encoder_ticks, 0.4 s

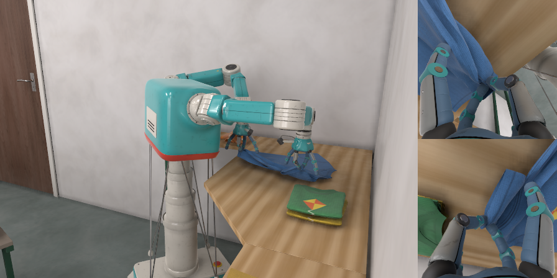R joints 66 83 -69 117 90 -79 34, 401 -365 69, -1 -1 -100, 97 25 -1, 0, tips 0 -8 120, 76 0 122, 0 6 119, -76 0 122. L joints 108 11 -91 103 -81 68 -28, 281 -76 71, 0 0 -100, -75 -67 0, 0, tips 0 7 120, 76 0 121, 0 -6 119, -75 0 122. Torso joints 370. Base. Camera -419 -1432 564, 35 89 -28, 93 -37 0
2796,2995,1268,3382,3070,1148,2439,0,0,-8,120,76,0,122,0,6,119,-76,0,122,3282,2173,1013,3218,1121,2820,1732,0,0,7,120,76,0,121,0,-6,119,-75,0,122,370,0,0,2048

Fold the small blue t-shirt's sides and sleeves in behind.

2861,3036,1273,3409,3136,1108,2438,0,0,12,105,76,0,122,0,-21,96,-76,0,122,3311,2206,1061,3234,1164,2860,1658,0,0,-13,105,76,0,122,0,20,97,-75,0,122,369,0,0,2048
